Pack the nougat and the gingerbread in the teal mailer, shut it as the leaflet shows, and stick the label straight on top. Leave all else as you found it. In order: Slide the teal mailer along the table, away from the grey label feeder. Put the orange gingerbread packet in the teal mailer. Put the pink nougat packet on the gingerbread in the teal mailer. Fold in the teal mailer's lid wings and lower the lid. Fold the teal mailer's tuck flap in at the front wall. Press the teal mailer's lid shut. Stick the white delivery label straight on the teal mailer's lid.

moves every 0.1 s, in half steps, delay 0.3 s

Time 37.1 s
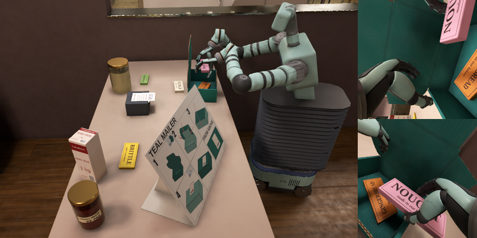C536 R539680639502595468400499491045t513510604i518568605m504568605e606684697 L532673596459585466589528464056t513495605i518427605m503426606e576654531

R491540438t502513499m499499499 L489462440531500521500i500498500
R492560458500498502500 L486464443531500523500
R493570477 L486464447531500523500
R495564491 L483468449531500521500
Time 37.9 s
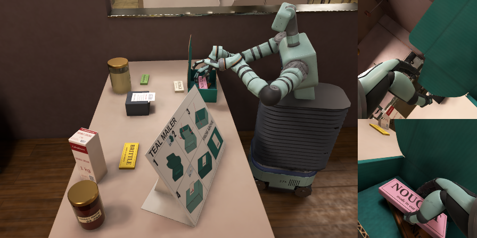C536 R535698614504595469401499487045t513510605i517568605m503568604e603688679 L525658571433574505573567488054t512494605i518428605m503427606e600650498

L454498473531500523500
R502498502 L440504483527500520500
L424506493524500518500
L423506502516500513500
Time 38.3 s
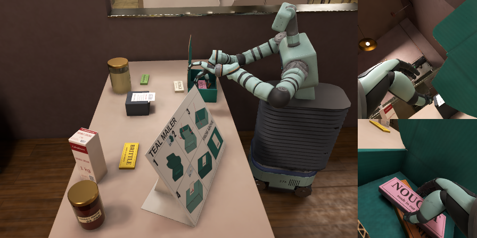C536 R535703614503595469401499487045t513510605i518568605m503568604e605691680 L516655562422558521561579505054t512494605i518428605m503427606e608650493

L440504509
L464498509
L487494506
hold
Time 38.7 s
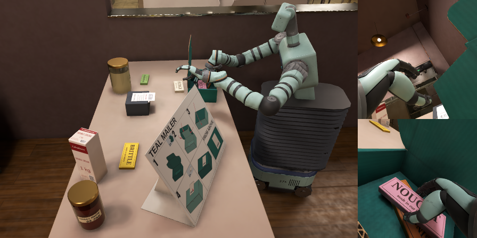C536 R535703614503595469401499487045t513510605i518568605m503568604e605691680 L500656561416546530552583517054t512494605i518428605m503427606e601664498

hold
Rt500513498 L504496501
hold
Rt500507500i500494500
Rt501500500i500499500
Rt500499500i500501500m500501500
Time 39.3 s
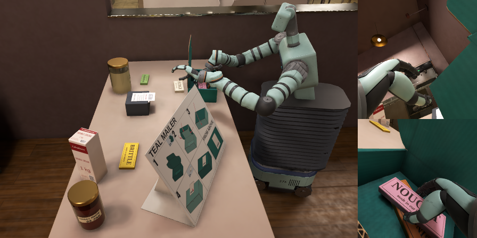C536 R535703614503595469401499487045t513510605i518568605m503568604e605691680 L497656562416546529552584517054t512494605i518428605m503427606e598666501

Rt500499500i500502500m500502500
Rt500498500i500502500m500503500
Rt500498500i500502500m500503500
Rt500494500i500505500m500505501
Rt500496500
hold
Rm500502501
